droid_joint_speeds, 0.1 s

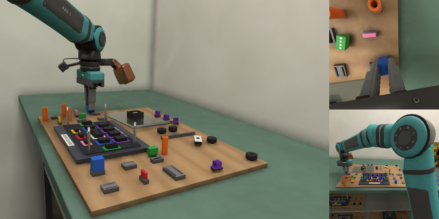R joints -64 16 93 0 71 37, 385 670 41, 0 0 -100, -46 89 0, 14. Camera 411 -262 256, 24 94 -23, 97 -23 5

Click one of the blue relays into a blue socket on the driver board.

[0.00, -0.05, -0.06, 0.00, 0.11, 0.00, 0.94]
